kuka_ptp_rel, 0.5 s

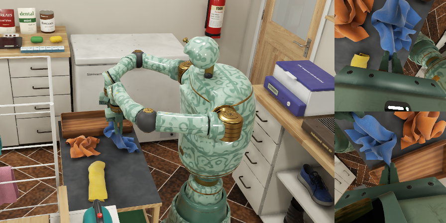R joints 92 56 -84 114 123 -112 14, 448 -256 139, 1 -1 -100, 99 -16 1, 3. L joints 97 -12 -94 70 128 -106 25, 430 -129 128, -6 0 -100, -100 0 6, 10. Torso joints 317. Base. Camera 712 1371 1132, -28 -82 -50, -96 28 8

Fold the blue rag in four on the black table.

R: PTP_REL {A1 2.07, A2 0.00, A3 -0.11, A4 1.15, A5 2.67, A6 -1.51, A7 1.12}
R: GRIP(1.1)
L: PTP_REL {A1 1.91, A2 1.91, A3 0.41, A4 3.24, A5 1.73, A6 -0.80, A7 1.68}
L: GRIP(6.8)
